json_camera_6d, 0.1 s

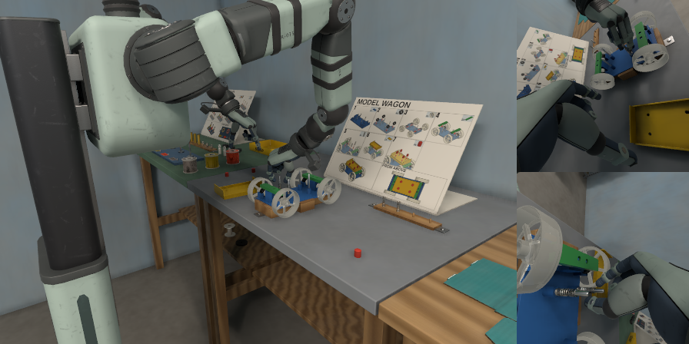R 59 20 963, 5 74 67, -98 -11 19, 10, tips 12 23 105, 12 56 106, 5 37 62, -9 33 55. L -42 -81 1098, 3 95 30, -91 -10 40, 61, tips 12 10 103, 13 -89 104, 6 -37 63, -8 -34 56. Base. Camera 374, -4 -96 -28
{"right": {"position": [0.059, 0.020, 0.963], "rotation": [-0.214, 0.662, -0.718, -0.976, -0.111, 0.189], "gripper": 0.010, "thumb": [0.012, 0.023, 0.105], "index": [0.012, 0.056, 0.106], "middle": [0.005, 0.037, 0.062], "ring": [-0.009, 0.033, 0.055]}, "left": {"position": [-0.042, -0.081, 1.098], "rotation": [-0.408, 0.283, -0.868, -0.912, -0.099, 0.397], "gripper": 0.061, "thumb": [0.012, 0.010, 0.103], "index": [0.013, -0.089, 0.104], "middle": [0.006, -0.037, 0.063], "ring": [-0.008, -0.034, 0.056]}, "base": [0.000, 0.000, 0.000]}

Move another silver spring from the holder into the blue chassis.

{"right": {"position": [0.058, 0.005, 0.958], "rotation": [-0.214, 0.662, -0.718, -0.976, -0.111, 0.188], "gripper": 0.010, "thumb": [0.012, 0.024, 0.105], "index": [0.012, 0.056, 0.106], "middle": [0.005, 0.037, 0.063], "ring": [-0.009, 0.033, 0.055]}, "left": {"position": [-0.042, -0.081, 1.098], "rotation": [-0.408, 0.283, -0.868, -0.912, -0.099, 0.397], "gripper": 0.060, "thumb": [0.012, 0.010, 0.103], "index": [0.013, -0.088, 0.104], "middle": [0.006, -0.037, 0.062], "ring": [-0.008, -0.034, 0.056]}, "base": [0.000, 0.000, 0.000]}
